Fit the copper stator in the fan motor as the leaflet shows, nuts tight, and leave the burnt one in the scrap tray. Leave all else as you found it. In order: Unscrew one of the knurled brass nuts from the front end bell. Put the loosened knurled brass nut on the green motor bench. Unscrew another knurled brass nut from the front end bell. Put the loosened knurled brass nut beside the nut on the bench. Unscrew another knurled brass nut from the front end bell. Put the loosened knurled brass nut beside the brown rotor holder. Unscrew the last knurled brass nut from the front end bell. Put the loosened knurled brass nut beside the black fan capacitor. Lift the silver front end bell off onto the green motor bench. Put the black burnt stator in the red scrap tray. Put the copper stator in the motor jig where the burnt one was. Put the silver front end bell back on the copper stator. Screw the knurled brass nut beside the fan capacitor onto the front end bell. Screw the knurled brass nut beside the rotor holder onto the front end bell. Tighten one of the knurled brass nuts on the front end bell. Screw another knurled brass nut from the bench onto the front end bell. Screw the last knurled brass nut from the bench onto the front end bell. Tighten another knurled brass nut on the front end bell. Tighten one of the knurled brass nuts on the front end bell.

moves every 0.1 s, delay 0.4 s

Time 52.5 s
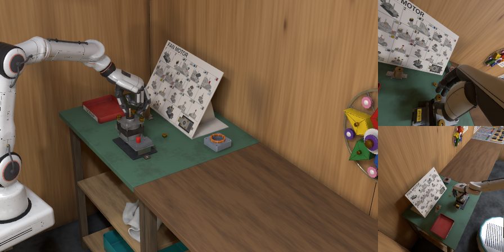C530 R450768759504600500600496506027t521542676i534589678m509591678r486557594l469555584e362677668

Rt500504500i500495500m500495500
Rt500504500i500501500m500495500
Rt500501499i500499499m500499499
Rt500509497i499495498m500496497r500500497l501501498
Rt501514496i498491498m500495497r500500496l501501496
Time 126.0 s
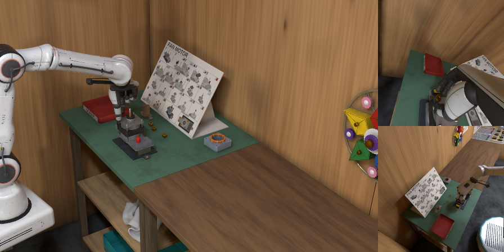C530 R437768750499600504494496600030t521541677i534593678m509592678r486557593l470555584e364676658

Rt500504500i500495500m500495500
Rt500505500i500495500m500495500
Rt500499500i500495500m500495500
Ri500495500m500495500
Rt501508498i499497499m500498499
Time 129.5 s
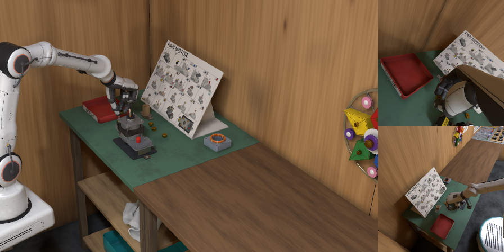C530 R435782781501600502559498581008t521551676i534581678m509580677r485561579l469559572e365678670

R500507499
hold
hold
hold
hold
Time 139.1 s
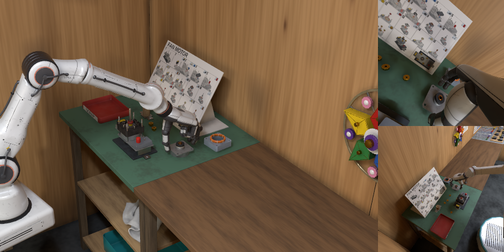C530 R498789733502600502583498555093t521509677i534623678m509623678r486558582l468559574e387685667

R456475512r500500503
R456475512r500500503
R456475513r500500503l501499501
R456475512
R456478512
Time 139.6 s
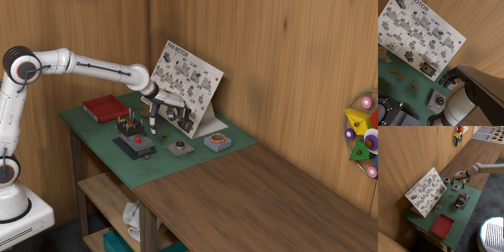C530 R484773737502600502583497555100t521506677i534627678m509627678r486557590l470556582e373679663

R456487512
R460500511
R473520508
R488537504
R497540501
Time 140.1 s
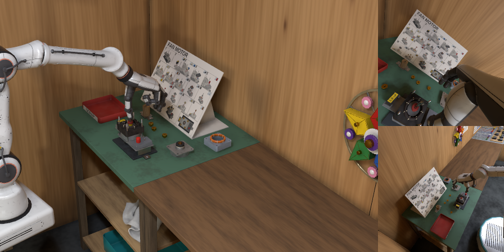C530 R460759744503600502583497555100t521506677i534627678m509627678r486557594l470555585e357675655

R500532499
R500522499
R499517499
R500508499
hold
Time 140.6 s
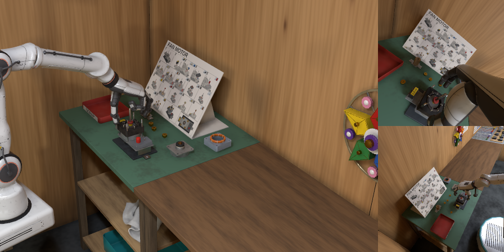C530 R448771748502600501583498555100t521506677i534627678m509627678r486557594l470555585e355674654

R500499499
hold
Rt500502500i500497500m500497500
Rt500504500i500495500m500495500
Rt500504500m500495500
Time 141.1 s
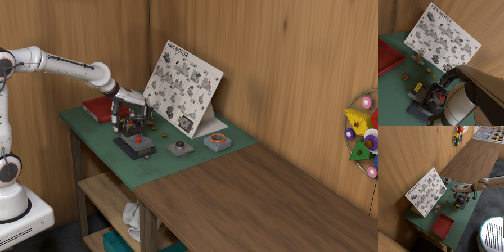C530 R449779748502600501583498555100t521506677i534627678m509627678r486557594l470555585e357675656

Rt500504500i500495500m500495500
Rt500504500i500495500m500495500
Rt500504500i500495500m500495500
Rt500504500i500495500m500495500
Rt500504500i500495500m500495500
Rt500504500i500495500m500499500
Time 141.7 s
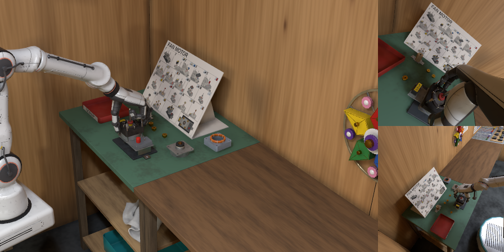C530 R448779748502600501583498555089t521511677i534621678m509620678r486557594l470555585e357675656

Rt500500499i499500500
Rt500511499i499495499m500494498r500500498l500501498
Rt501523498i499489499m499488497r500500496l501500496
Rt502532496i499484498m499484496r500500496l501500496
R499497499r500500496l501501496
R499494499t502532495i499482498m500482496r500500496l501501496
R499491499r500501496
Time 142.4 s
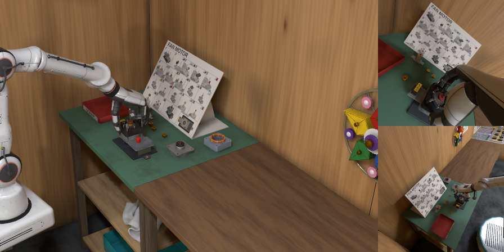C530 R449779748502600501583498555079t521515676i534615678m509616678r486557593l470555584e357675656

R500486499r500501496l500501497
R500482499r499501496l500501497
R499478499
R499476499m499483497r499501497l500501497
R499475499
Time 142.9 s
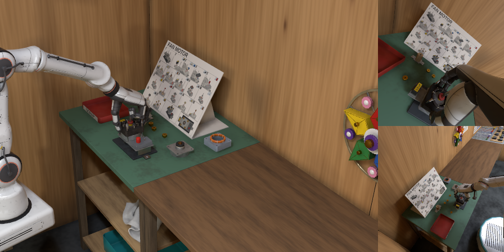C530 R448778748502600501583498555076t521517676i534614678m509615678r486557586l471556578e356675656

R500475499
R500472499r500502498l500501499
R500465499
R499459500
R495461508t502533495r500502499
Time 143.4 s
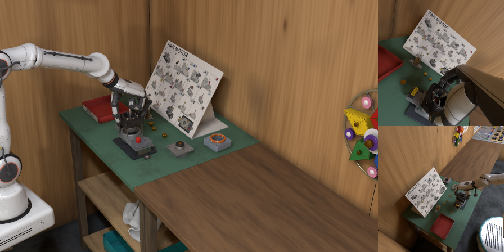C530 R448768748502600501583498555076t521517677i534614678m509614678r486558581l469558573e354674653

R490471517
R485492529
R481512536
R479522540
R479521539
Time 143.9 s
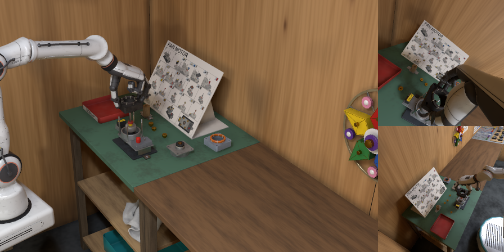C530 R448751749502600502583497555076t521517677i534614678m509614678r486560579l469559572e351674651

R479520539501499500500
R478521540
R479521539
R479520538
R479520539
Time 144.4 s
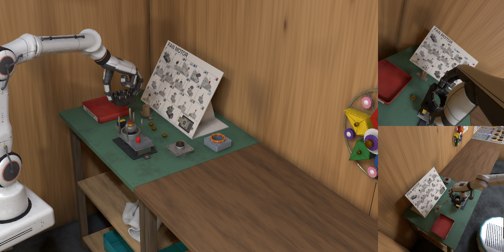C530 R438756768502600500583498555076t521517677i534614678m509614678r486561579l469559572e357675660

R479520539
R480520538
R480520536
R484524528
R490526517
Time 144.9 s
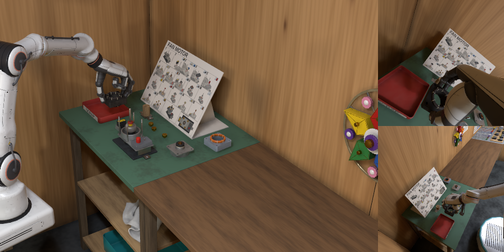C530 R427769791502600500583498556076t521517677i534614678m509614678r486561579l469559572e361679676

R497522507501499501500
R499516501
R501510498
R500507497
R500503498
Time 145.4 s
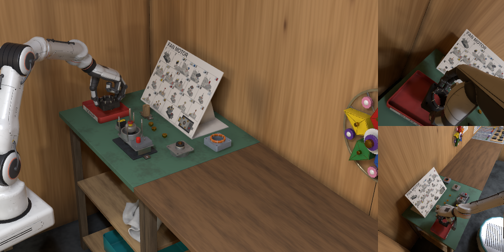C530 R419783808502600500583498556076t521517677i534614678m509614678r486561579l469559572e363687692

hold
hold
R500500498t501525497i499488499m500487497
Rt500508500i500496500m500496500
Rt500499500i500501500m500501500
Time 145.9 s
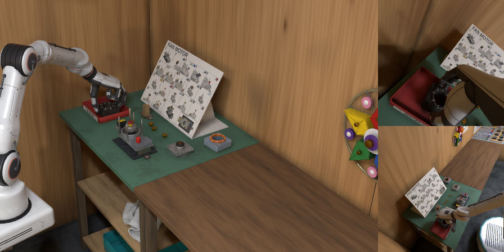C530 R418790809501600501583498556076t521517677i534614678m509614678r486561579l469559572e364688694

R500499499t500499500i500501500m500501500
R500498499t500499500i500502500m500502500
R500496499t500499500i500502500m500502500
R500491498t500496500i500506500m500506500r500499502l500499502
R500486498i500505500l500500504
R500481499t500498500r500497508l501497507
R500480499t500501500r500498505l501498504
R500486499i499500500r500496506l501497505
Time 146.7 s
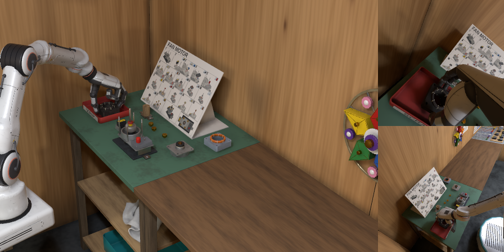C530 R418790809501600501583498556082t521513677i534616678m509617678r486561579l469559572e364688694

Rr500497505l501498504
hold
R500499498r500500503l501500503
Rr500501502
hold
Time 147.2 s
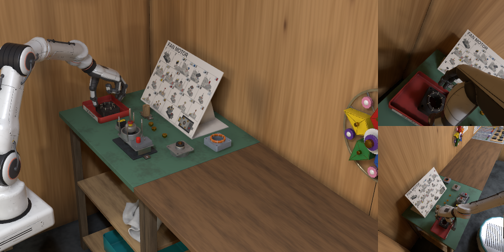C530 R418782809501600501583498556089t521511677i534621678m509622678r486557587l469556579e363686691

Rr500501502
R501498498
hold
R500498498
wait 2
R500488499t500494500i500506500m500505500
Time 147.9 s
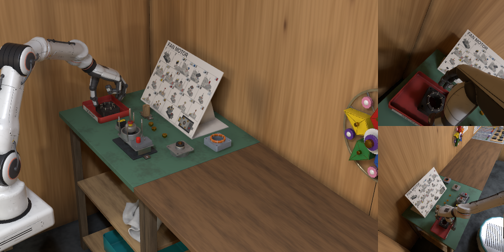C530 R418782809501600501583498556088t521512677i533621678m509622678r486556593l470555584e363686691

R500476498
R500463498
R502456497
R509452494
R518454490500500500500
R530464483
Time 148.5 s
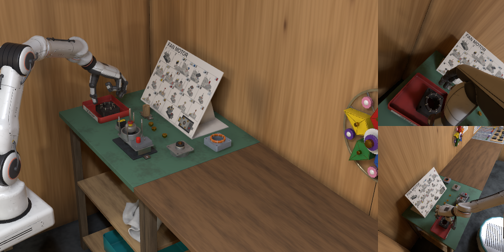C530 R419777808501600501583498556097t521507677i533626678m509626678r486557594l470555584e362686690

R540477477
R546488474500499500500
R547494474
R547499473
R547498473
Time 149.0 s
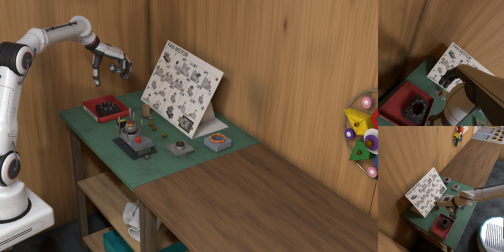C530 R426755804501600501583498556099t521506677i533627678m509626678r486557594l470555584e363683684

R547498473500500499500
R547498474500499499500
R548499473
R547498473
R546498474501500499500
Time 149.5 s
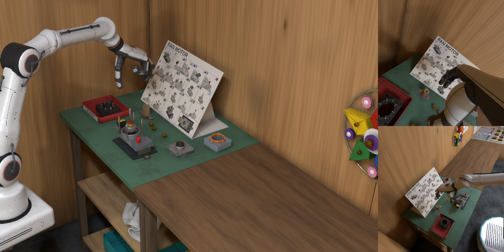C530 R451752790501600501582499557099t521506677i533627678m509626678r486557594l470555584e370683680

R547498474
R546498473500499499500
R547498473
R546498474
R547498474
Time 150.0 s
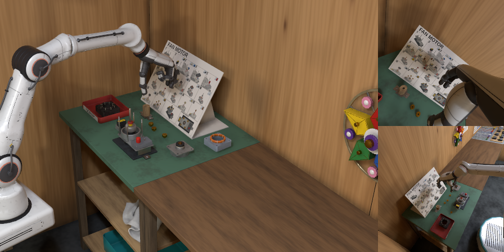C530 R476751776501600501581498559099t521506677i533627678m509626678r486557594l470555584e379685678

R546499474
R546499474500499499500
R546499474
R546502474
R542512476
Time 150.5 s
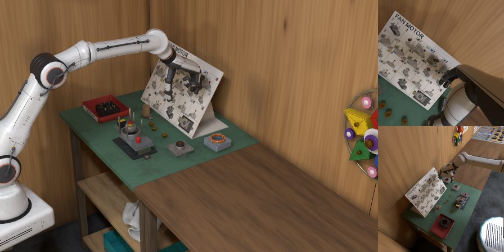C530 R502750762501600501580498560099t521506677i533627678m509626678r486557594l470555584e393692679

R537524479
R526537485
R515546492501499499500
R505546497
R500544499500500499500
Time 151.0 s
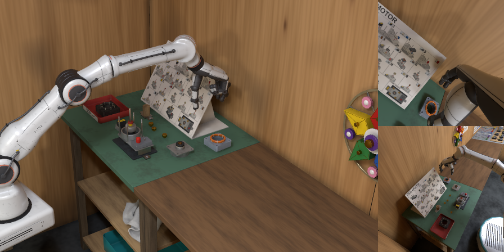C530 R527753748501600501579498561099t521506677i533627678m509626678r486557594l470555584e411707678

R498535501
R498524501
R498511500
hold
R499498500
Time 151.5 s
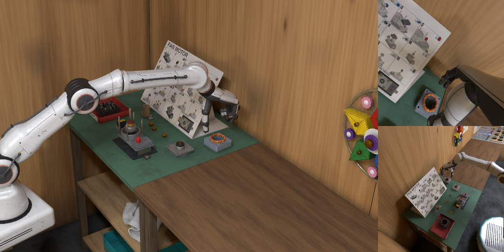C530 R535776743501600502579498562099t521506677i533627678m509627678r486557594l470555584e416712677

hold
R499500500
R500505502
R501511503
R501515502
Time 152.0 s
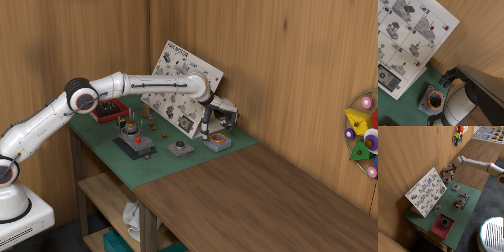C530 R535782744502600502579498561099t521506677i533627678m509627678r486557594l470555584e416712677

R500514501
R499512500
R499510500
R499506499
hold
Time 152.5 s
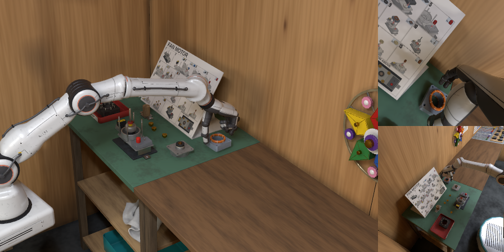C530 R536788745502600501579498561099t521506677i533627678m509627678r486557594l470555584e417714678

hold
hold
hold
hold
R499499501
R498499501
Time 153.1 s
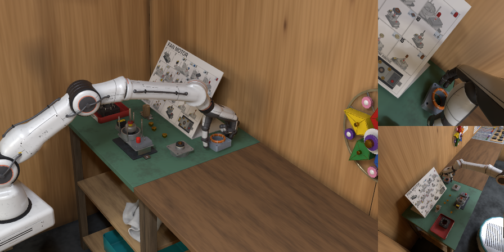C530 R536792745502600502579498561099t521506677i533627678m509627678r486557594l470555584e417715678

hold
hold
hold
R500499499
R501499498500499500500
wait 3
Rt500505500i500495500m500495500
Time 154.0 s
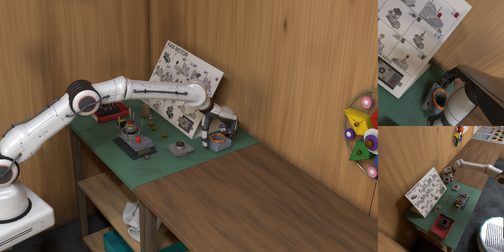C530 R535792745502600502579498561099t521506677i533627678m509627678r486557594l470555584e417715678

hold
Rt500505500i500495500m500495500
Rt500504500i500495500m500495500
Rt500504500i500495500m500495500
Rt500504500i500495500m500495500
Rt500504500i500495500m500495500
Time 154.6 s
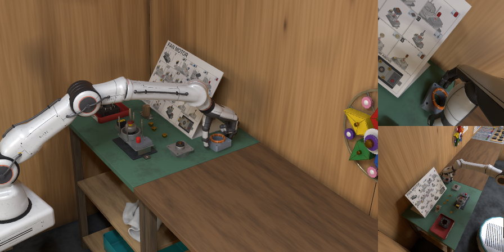C530 R536792745502600502578498562092t521510677i533623678m509623678r486557594l470555584e418715678

Rt500499500i500495500m500494500
Ri500495500m500494500
Rt500506500i500498500m500497499
Rt501520499i500493500m499493498r499501497l500501497
Rt502532496i499488498m499488496r500500496l501500496
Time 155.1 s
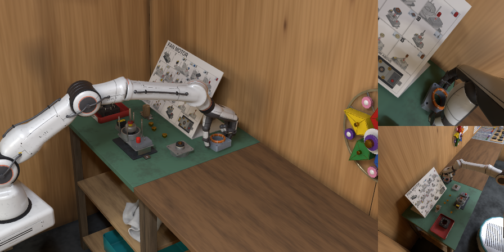C530 R536792745502600501578498562080t521514677i533616678m509615678r486557594l470555584e418715678

R499497499t502534495i499486498m499486496r500500496l501501496
R499494499t502534495i499484498m500483496r500500496l501501496
R499488500i499483498r500500496l501501496
R499478500r500501496l500501497
R495467500r500501496l500501497
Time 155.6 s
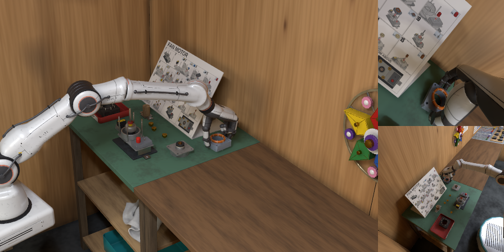C530 R536792745502600501578498562076t521516677i533613678m509613678r486557590l470556581e418715678

R486459500
R473460501500501500500r499501496l500501497
R460467501
R452475501499501500500
R450477501499501500500r500502498l500501498
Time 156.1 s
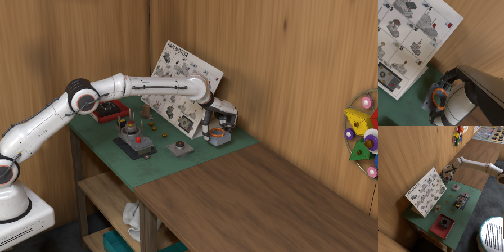C530 R534783744502600502578498562076t522516677i534613678m509613678r487557584l470558576e416713678

R450477501499501501500
R450477500
R450478501499501501500r499502499
R450478501500502501500
R450477501
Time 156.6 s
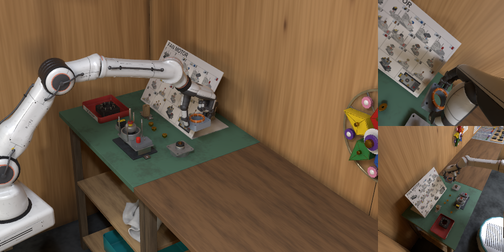C530 R512769746503600502580497560076t521516677i534613678m509613678r486559580l469559572e398693673

R451477501499501502500
R451478501
R451478501499501501500
R451478501
R450477501499501501500
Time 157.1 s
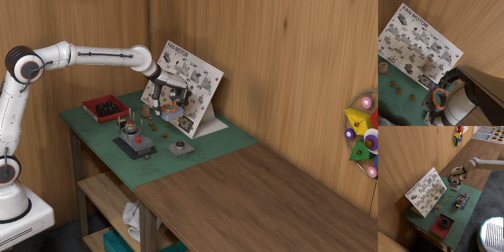C530 R485758747503600502581496558076t522516677i534613678m509613678r485561579l469559572e376680666

R453484501
R459496501500501502500
R472510500
R488520500
R498523500
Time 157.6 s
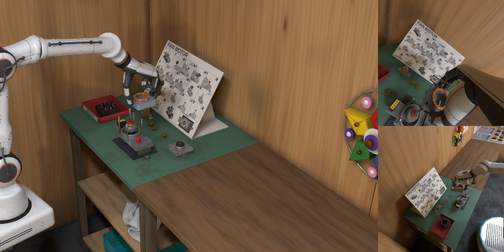C530 R458748748503600501583496556076t522516677i534613678m509613678r485561579l469559572e357675656

R500520499
R500509499
R500501499
hold
hold
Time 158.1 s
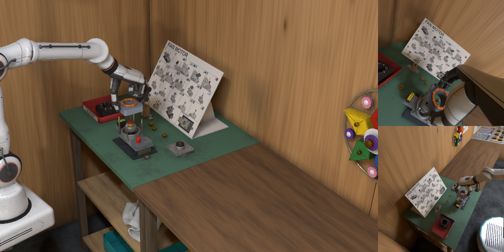C530 R448757748502600501583498555076t522516677i534613678m509613678r485561579l469559572e352674651

hold
hold
hold
R500497498
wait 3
R500498499
R500501499
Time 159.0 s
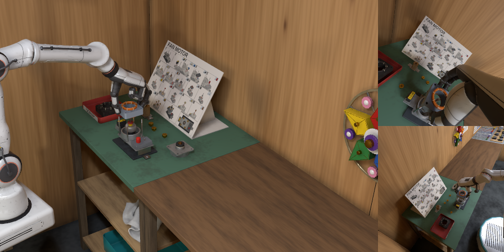C530 R449759748501600501583498555076t522516677i534613678m509613678r485561579l469559572e353674652

R500503499
R499503500
R499502500500500500500
R500502499
R500502499
R500502499
R499502499
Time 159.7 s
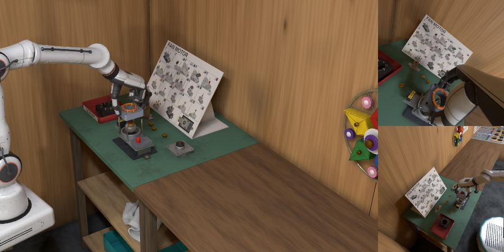C530 R449761748501600501583498555076t522516677i534613678m509613678r485561579l469559572e353674652

R499502498
R499502499
R500502499
R500503499
R500502499
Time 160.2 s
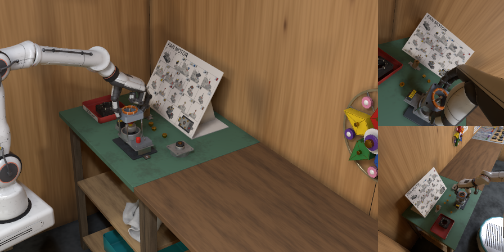C530 R449764748501600501583498555076t522516677i534613678m509613678r485561579l469559572e354674653

R499502499
R499502499
R499502499
R500502499
R500503499
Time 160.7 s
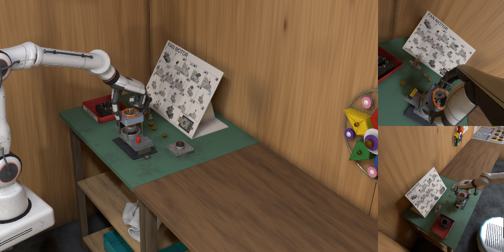C530 R449767748501600501583498555076t522516677i534613678m509613678r485561579l469559572e354674653

R500503499
R499502499
R499502499
R499502499
R500503499
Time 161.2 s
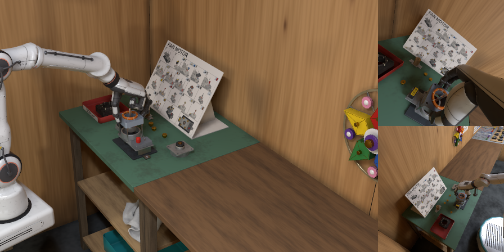C530 R449770748501600501583498555076t522516677i534613678m509613678r485561579l469559572e355674654

R500503499
R500502498
R499502498
R499502499
R499502499
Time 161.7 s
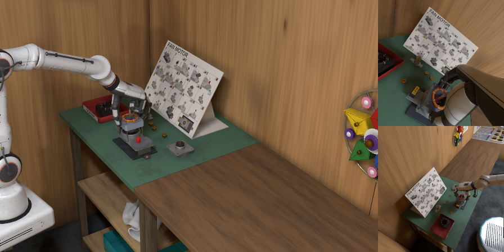C530 R449773748501600501583498555076t521516677i534613678m509613678r485561579l469559572e355675655

R499502499
R500502499
R500503499
R499503499
R499502499
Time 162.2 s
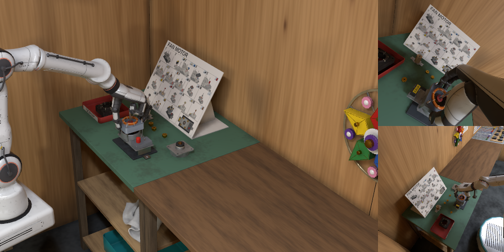C530 R449776748501600501583498555076t521516677i534613678m510613678r485561579l469559572e356675655

R499501499
hold
hold
hold
R500499499t501517499i499492500m500492499
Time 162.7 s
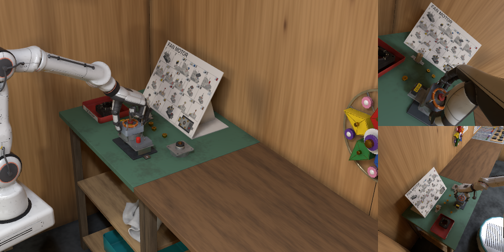C530 R449778748501600501583498555076t521516677i534613678m510613678r485561579l469559572e357675656

R500500499t500499500i500499500m500499500
R499499499i500501500m500501500
R499499499t500499500i500502500m500502500
Rt500499500i500502500m500502500
R500497499t500498500i500503500m500502500
R500489499t500493500i500508500m500509500r500498505l501498505
R500479499t500492500i500511500m500511500l500498504
R500467499t500495500m499509500r500498510l501497508
R500458499r500498507l501499504
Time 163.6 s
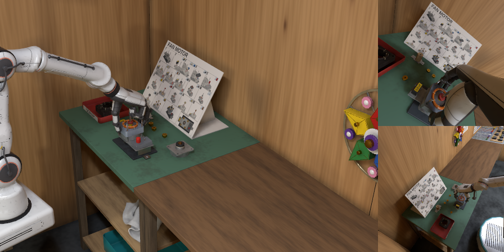C530 R449779748501600501583498555081t521513677i534615678m510616678r485561579l469559572e357675656

R503453498r500500505
R509458496r500500503l500500502
R524481492r500500503
R537506489l500500502
R543523487r500499502l501500502
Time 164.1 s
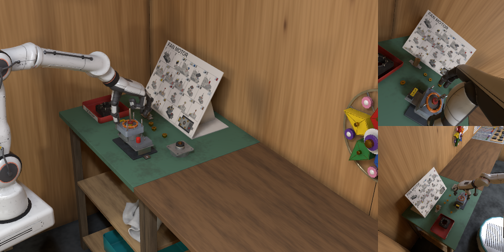C530 R449766748502600501583498555100t521506677i534627678m509627678r486558589l469556580e354674653

R543527486l501500502
R542528486l501500502
R541527487l501499502
R541527487
R541527486
